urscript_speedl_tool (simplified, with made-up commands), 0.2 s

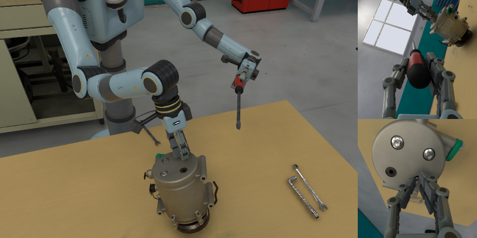R 18 590 536, 25 96 -16, -33 23 91, 7. L 217 571 853, -36 -14 -92, -27 96 -4, 30. Camera 824, 1 65 76, 100 -1 0

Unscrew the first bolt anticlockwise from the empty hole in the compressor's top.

right: speedl(in_tool([-0.002, 0.000, -0.001, 0.01, 0.00, -2.17]), a=5)
right: rq_move(240)
left: speedl(in_tool([0.000, 0.000, 0.000, 0.00, 0.00, 0.00]), a=5)
left: rq_move(253)
